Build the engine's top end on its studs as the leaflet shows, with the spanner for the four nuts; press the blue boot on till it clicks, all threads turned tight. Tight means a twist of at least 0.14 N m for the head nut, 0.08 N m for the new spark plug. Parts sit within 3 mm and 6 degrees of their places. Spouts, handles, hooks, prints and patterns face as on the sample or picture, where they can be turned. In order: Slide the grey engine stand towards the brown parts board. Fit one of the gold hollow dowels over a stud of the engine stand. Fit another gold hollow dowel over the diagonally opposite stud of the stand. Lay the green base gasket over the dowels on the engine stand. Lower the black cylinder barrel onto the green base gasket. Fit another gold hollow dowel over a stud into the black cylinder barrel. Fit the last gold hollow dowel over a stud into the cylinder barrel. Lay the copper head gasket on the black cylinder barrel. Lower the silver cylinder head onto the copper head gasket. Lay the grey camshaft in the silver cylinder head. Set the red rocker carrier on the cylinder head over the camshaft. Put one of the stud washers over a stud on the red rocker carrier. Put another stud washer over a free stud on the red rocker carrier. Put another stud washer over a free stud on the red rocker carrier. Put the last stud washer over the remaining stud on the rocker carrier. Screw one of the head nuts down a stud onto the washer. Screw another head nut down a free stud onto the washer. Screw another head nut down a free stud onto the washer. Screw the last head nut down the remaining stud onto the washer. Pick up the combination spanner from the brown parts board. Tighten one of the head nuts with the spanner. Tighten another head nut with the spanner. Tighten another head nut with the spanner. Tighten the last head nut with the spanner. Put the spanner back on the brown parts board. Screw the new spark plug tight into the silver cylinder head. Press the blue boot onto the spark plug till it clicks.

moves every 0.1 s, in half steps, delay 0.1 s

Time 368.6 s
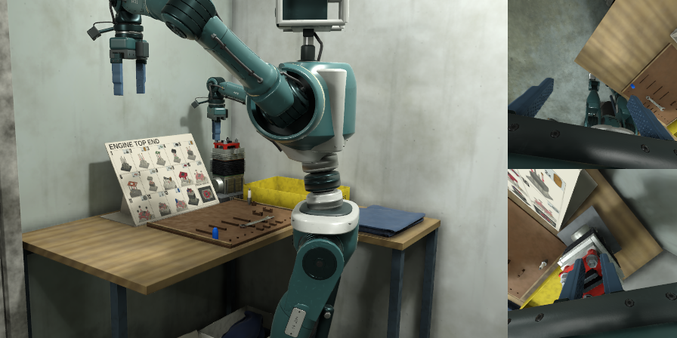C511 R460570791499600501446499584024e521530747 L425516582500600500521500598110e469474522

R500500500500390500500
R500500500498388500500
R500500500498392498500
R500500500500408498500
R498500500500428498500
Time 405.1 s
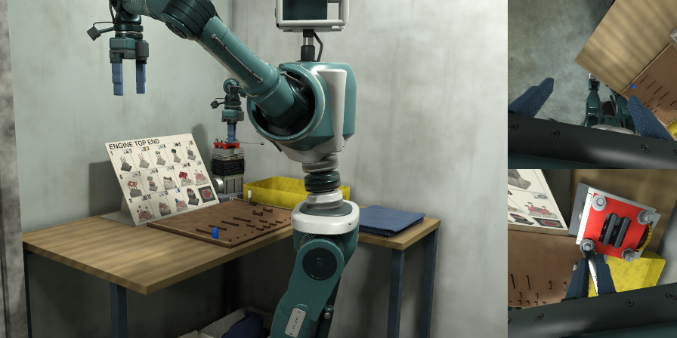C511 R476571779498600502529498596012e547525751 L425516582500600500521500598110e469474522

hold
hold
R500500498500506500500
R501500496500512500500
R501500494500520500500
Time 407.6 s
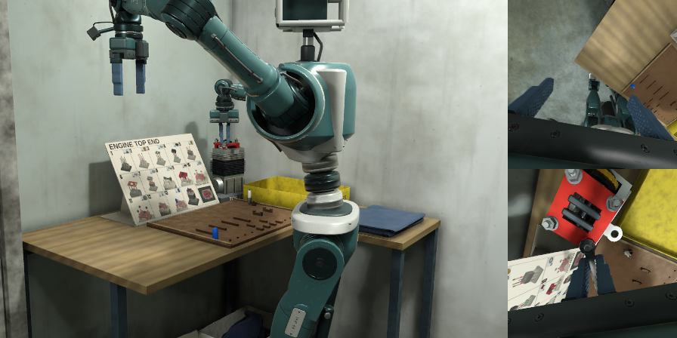C511 R470572775501600503600499494012e540530750 L425516582500600500521500598110e469474522

R500500500500520500500
R500500500500514498500
R500500500500514498500
R500500500500512500500
R502500500500512500500
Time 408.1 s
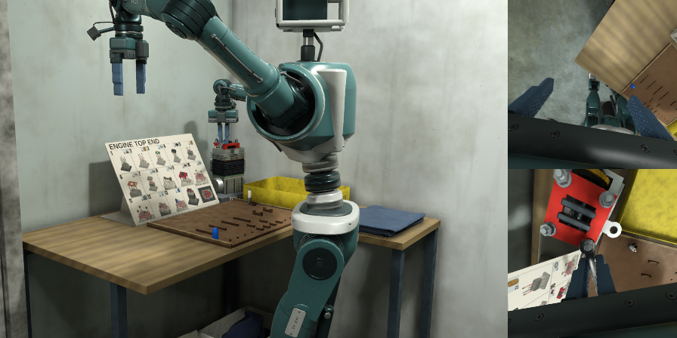C511 R469572775501600502599499483012e539530750 L425516582500600500521500598110e469474522

R502500500500512498500
R502500500502510498500
R502500500502510498500
R502500500500510500500
R502500500500510500500
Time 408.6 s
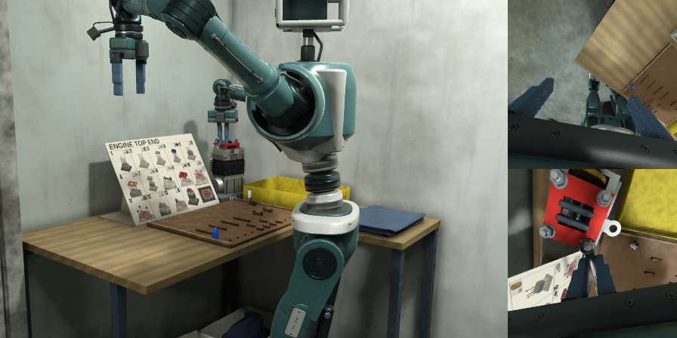C511 R469572775501600503598499479012e539531750 L425516582500600500521500598110e469474522

R502500500
R502500500500508498500
hold
hold
R504498499500498500500
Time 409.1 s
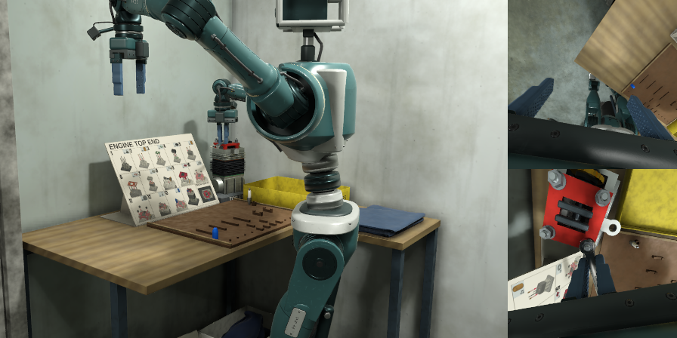C511 R469572775502600503597499476012e538531750 L425516582500600500521500598110e469474522

R506494499500492500500
R506482499
R504466501500496498500
R499462508500490498500
R491470517500478500500
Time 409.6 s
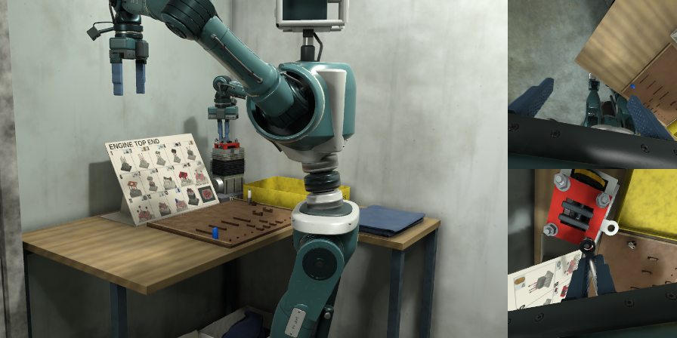C511 R469566775502600503599499483012e537530750 L426516582500600500521500598110e469474522

R483484526500462500500
R481496529500450500500
R481502529500448500500
R483504528500454500500
R486508522500466500500
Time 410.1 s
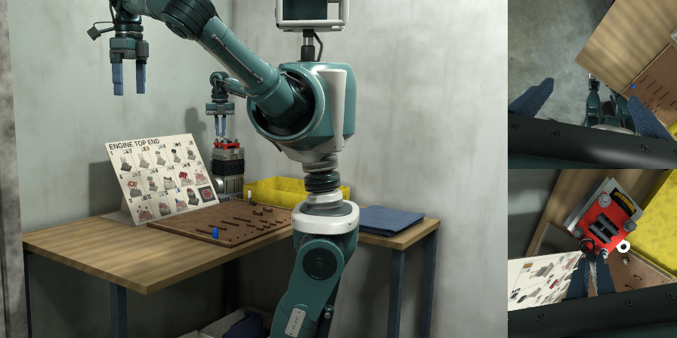C511 R465565782501600503598498520012e531530749 L425516582500600500521500598110e469474522

R491510515500480500500
R495506507500490500500
R500502502
hold
hold
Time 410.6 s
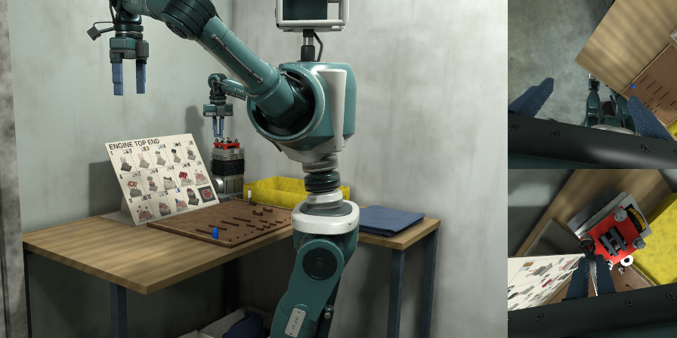C511 R463566785501600504594498533012e528530749 L425516582500600500521500598110e469474522

hold
R500504500
R500508500500498502500
R500510500
R500508500502498500500
R498508500
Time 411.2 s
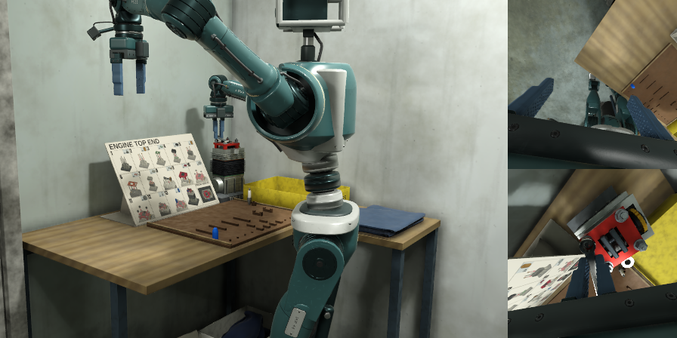C511 R463568785500600504594499534012e529531749 L425516582500600500521500598110e469474522

R500508500500498500500
R500506500
R500502500
R498502500
R498502498
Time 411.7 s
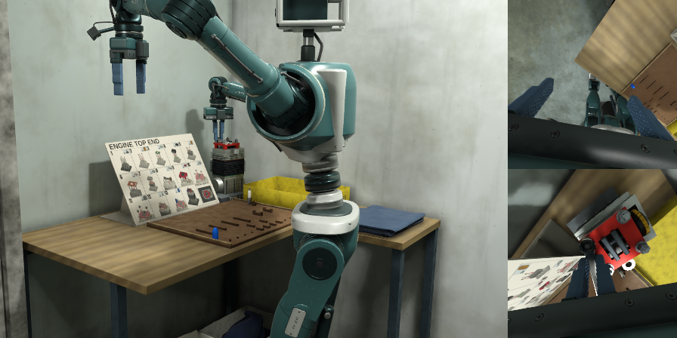C511 R463569785500600504594499535012e529531749 L425516582500600500521500598110e469474522

R500504498
hold
hold
R502502500
R502504500
R500506500
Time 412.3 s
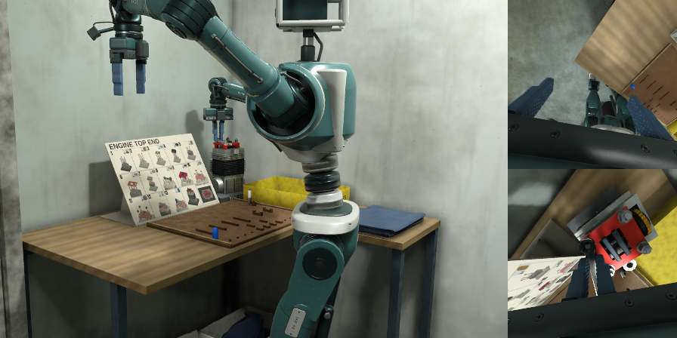C511 R463570785499600504594499535012e529531749 L425516582500600500521500598110e469474522

R500506500
R500506498
hold
hold
hold
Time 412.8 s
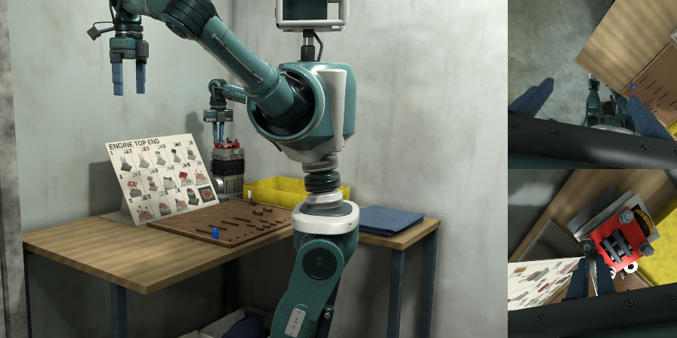C511 R463572785500600504594499535012e529532749 L425516582500600500521500598110e469474522

R500500498498506500500
R498500498500512500500
R496500497500520500500
R494500497500526500500
R494498497498532500500
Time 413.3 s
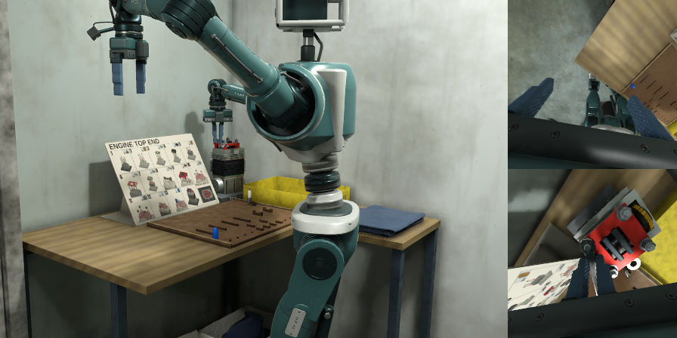C511 R462572784500600505597499525012e529532749 L425516582500600500521500598110e469474522

R492498499498536500500
R492500499500538500500
R492500499500538500500
R494500499500536500500
R494498501500536500500
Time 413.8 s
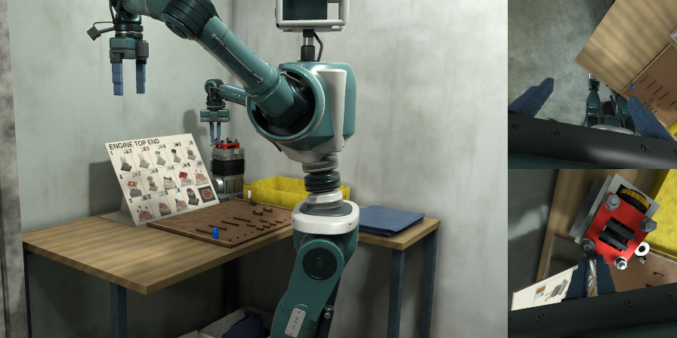C511 R460572784501600504600499492012e525533748 L425516582500600500521500598110e469474522

R494498501500538500500
R494498501500538500500
R494498501500538500500
R493498503500540500500
R493498503500540500500
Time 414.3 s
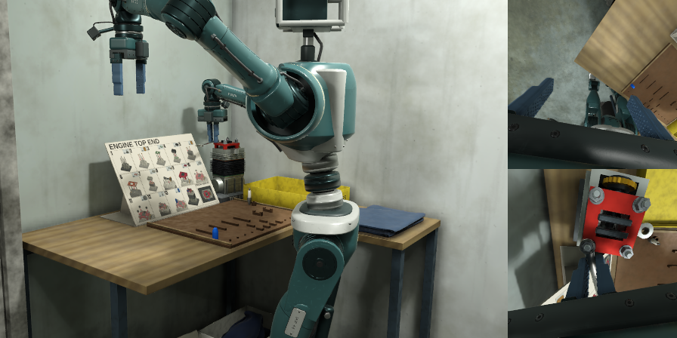C511 R458572785503600503590499456012e520533746 L425516582500600500521500598110e469474522

R495498503500538500500
R495498503500536498500
R497500504500532498500
R500500502502522500500
R500500500502512500500
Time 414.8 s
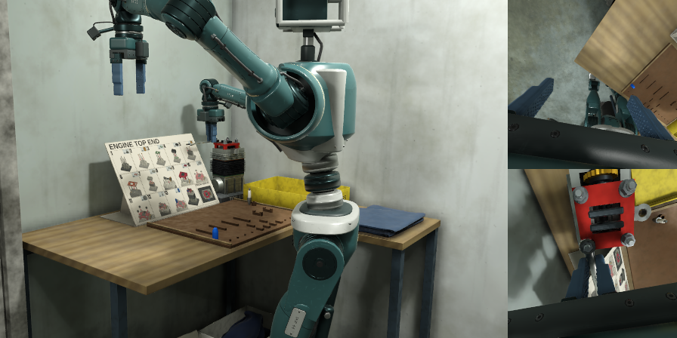C511 R456572786503600502575499434012e517533745 L425516582500600500521500598110e469474522

R502500500500508498500
R502500500500508498500
R502500500500508498500
hold
R502500500500506498500
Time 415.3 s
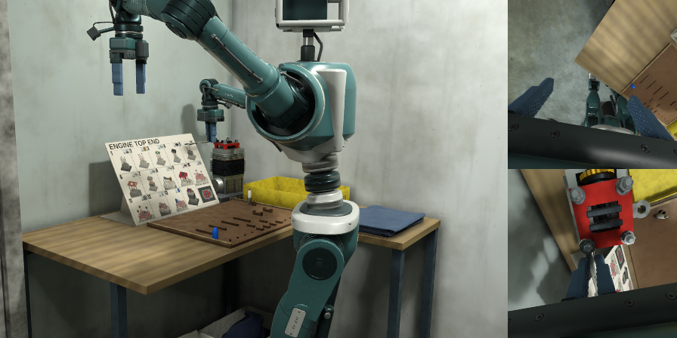C511 R456572786503600502573499432012e517533745 L425516582500600500521500598110e469474522

hold
hold
R502498498500498500500
R505494497500492500500
R505480497500492500500
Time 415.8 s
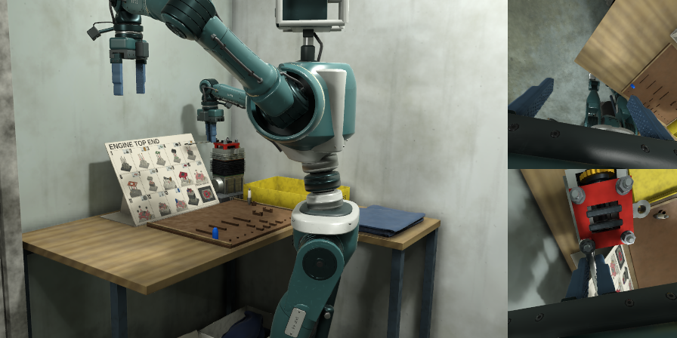C511 R456572786503600502574499432012e517533745 L425516582500600500521500598110e469474522

R503464494
R493458483
R481464466500496500500
R467478442500484500500
R461488418500470500500e498500500
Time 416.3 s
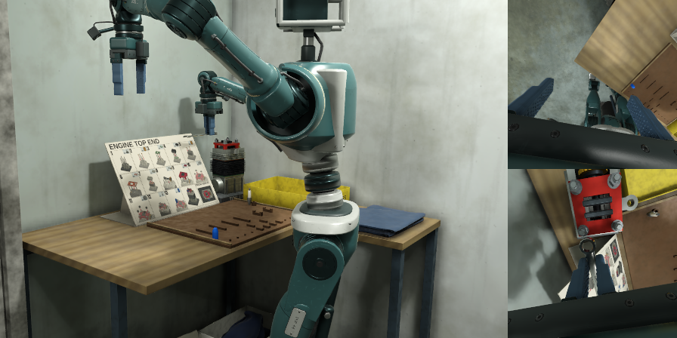C511 R453563778503600503578499438012e516531745 L425516582500600500521500598110e469474522

R462496404500456500500e506492503
R467502399498450500500e506490503
R473508396498444500500
R481514397498438500500e504502501
R489518401498436500500e506502501
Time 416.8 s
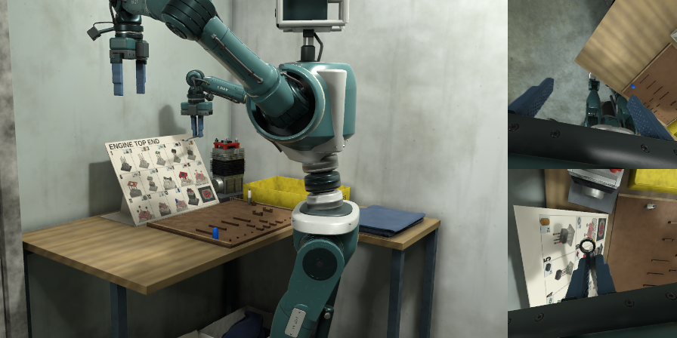C511 R445564752502600505598499481012e517530746 L425516582500600500521500598110e469474522

R496518406498438502500
R501520411498438500500
R506520416498438500500
R512524419498436500500
R517524422498438500500
